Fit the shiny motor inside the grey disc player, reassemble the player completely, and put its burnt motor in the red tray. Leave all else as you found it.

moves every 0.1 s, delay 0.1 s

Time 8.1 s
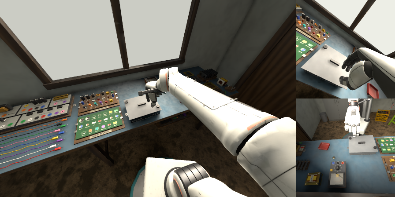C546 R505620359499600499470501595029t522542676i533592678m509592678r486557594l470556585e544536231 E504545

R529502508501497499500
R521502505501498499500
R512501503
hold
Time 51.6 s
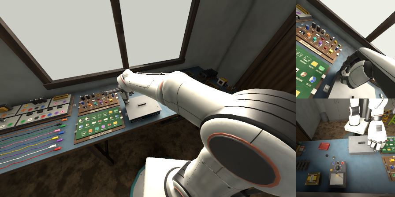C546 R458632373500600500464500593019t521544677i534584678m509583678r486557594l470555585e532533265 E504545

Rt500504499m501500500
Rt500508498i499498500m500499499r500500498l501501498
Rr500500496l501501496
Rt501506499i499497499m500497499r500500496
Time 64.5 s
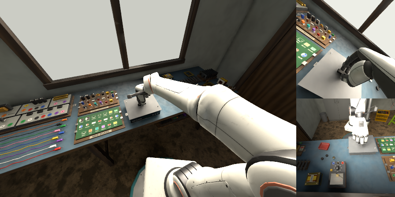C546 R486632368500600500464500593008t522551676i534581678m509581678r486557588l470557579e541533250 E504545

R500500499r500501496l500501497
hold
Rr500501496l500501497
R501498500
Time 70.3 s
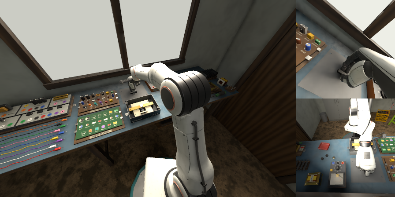C546 R464646415500600500464500593013t521549677i535583678m509583678r486560580l469560573e520545298 E504545

R501491499t500494500i500506500m500506500r500500505l501497504
R500489499t500496500i499505500r500499505l500498504
R500488499r500498510l501497507
R501492499l500499504
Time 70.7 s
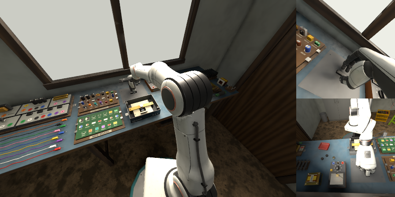C546 R464643415500600500464500593024t521544677i534589678m509589678r486559584l469557576e521544297 E504545

R501496499r500499506
Rr500500503l500500502
Rr500500503l501500502
R501499499i500501500l501500502
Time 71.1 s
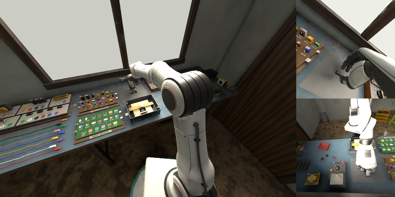C546 R464642415500600500464500593024t521544677i534589678m509589678r486557592l469556581e521544297 E504545

Rt500494501i500509502m499495496l501499502
Rt500476503i497528504m498479479
Rt500456502i496545502m498474455l500499502
Rt501452498i492544497m500481442
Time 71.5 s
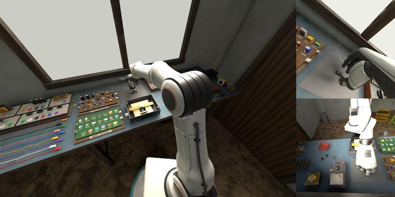C546 R464642415500600500464500593042t521529679i532609682m508574663r486557594l470555583e521544297 E504545

Rt500464495i492530494m501495459
Rt500482496i492513495m502499480
Rm501499492
Ri498503499m500500493
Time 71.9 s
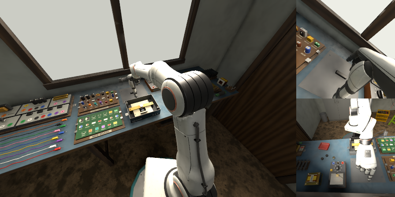C546 R464642415500600500464500593097t521485675i522645678m509562612r486557594l469555584e521544297 E504545

Rm500501495
hold
R501498499t500503501i500497501
R501495499500502500500t500508501i500490501
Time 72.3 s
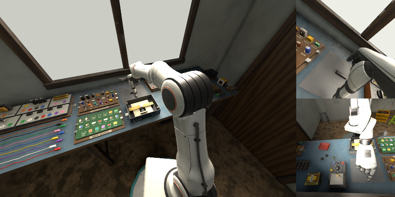C546 R464642415500600500464500593099t521484675i521647677m509562606r486557594l469555584e521544297 E504545

R501492499500503500500t500511501i500488501
R501489497500504500500t500512501i500489500
R502487496500505500500t500512500i500489500
R503486493500506500500t500512500i500489500
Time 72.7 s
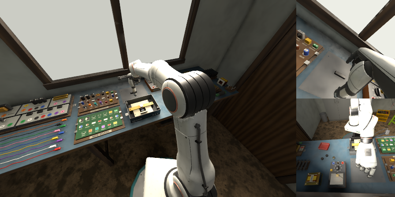C546 R464638414500600500469500595078t521497677i522632678m509562606r486557594l469555584e521543295 E504545

R504485491500508500500t500511500i500489500
R505486488500510500500t500511500i500489500
R505488487499512500500t500511500i500489497
R506491485499513499500t500510500i500489490
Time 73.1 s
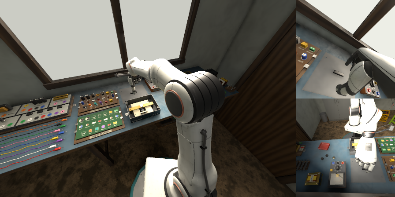C546 R466633410500600500482500598056t521512677i522617678m509562606r486557594l469555584e522541291 E504545

R507492485500514499500t500509495i501488481
R507493484500514500500t500509489i502489482
R507495483499513500500t501509482i502490489
R508497483499513499500t500504489i501491497
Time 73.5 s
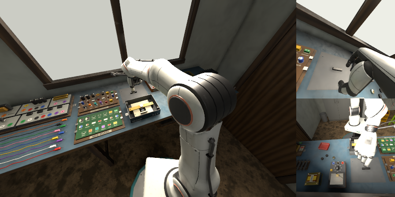C546 R469630404499600500504500600034t522526669i523600658m509562606r486557594l469555584e523538285 E504545

R507497483499513499500t501504490i501494500
R507498483499514499500t501508494i500496500
R507499483499514499500t502511495
R507499483499513499500t500500501i500497499
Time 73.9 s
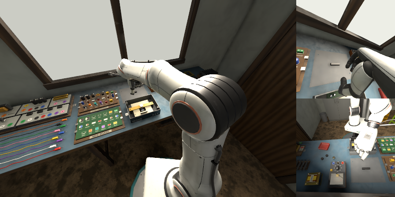C546 R472629397499600500524500597022t523534656i524593657m509562606r486557594l469555584e523537281 E504545

R508500482499513499500t500504500i502491496m500500497r500500497l501501498
R508500482499513500500t500499499i500499500m499500500r499500500l501500501
R508500483499514500500t501506498i499502501m500500501r500500501
R507500483499514499500
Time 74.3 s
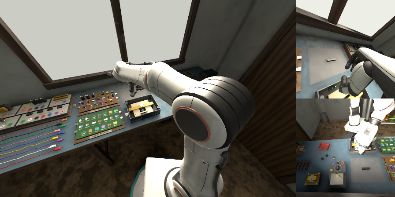C546 R475628389499600501546500589017t523538655i525590656m508562605r486557594l470555584e524536277 E504545

R507501483499513499500
R508500483499513499500i500501500
R508500482499514500500
R507500482499514500500
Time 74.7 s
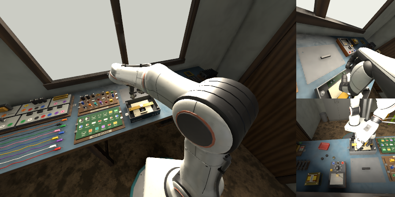C546 R478628383499600501562500579014t524542654i524592657m509562605r486557594l470555585e524536276 E504545

R507501483498513499500
R507501483498513499500
R508501483499514500500
R508502483499514500500
